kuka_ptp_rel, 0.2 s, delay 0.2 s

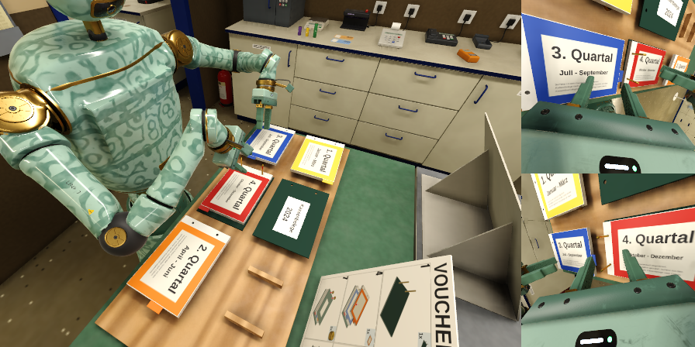R joints 63 14 -59 114 88 -109 112, 435 61 111, 22 49 -84, 13 -87 -47, 50. L joints 29 66 -15 128 119 -95 70, 408 250 114, 19 -52 -84, -10 -86 51, 50. Torso joints 300. Base. Camera 702 -407 609, -29 63 -72, 90 43 2

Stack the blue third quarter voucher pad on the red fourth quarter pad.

R: PTP_REL {A1 1.00, A2 -6.26, A3 -1.38, A4 -6.25, A5 -2.80, A6 1.31, A7 -0.63}
L: PTP_REL {A1 -10.36, A2 3.41, A3 10.19, A4 -4.74, A5 5.20, A6 -0.17, A7 -7.18}
SET_torso({t1 -0.9})
